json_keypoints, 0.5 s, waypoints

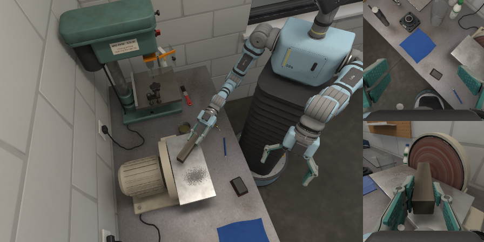R 551 -288 219, 98 -4 -19, -4 -100 3, 34. L 620 86 468, 50 0 -87, 0 -100 0, 120. Camera 978 -12 1178, -43 -34 -84, -53 85 -7
{"right": {"points": [433.0, -283.2, 241.7, 551.8, -261.3, 218.5, 549.7, -315.4, 219.9]}, "left": {"points": [560.6, 85.6, 572.3, 620.4, 15.6, 468.3, 620.4, 155.6, 468.2]}}

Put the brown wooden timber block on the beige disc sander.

{"right": {"points": [480.6, -265.1, 224.1, 596.9, -245.4, 199.6, 598.5, -265.3, 199.6]}, "left": {"points": [560.6, 85.8, 572.3, 620.3, 15.6, 468.3, 620.3, 155.6, 468.0]}}
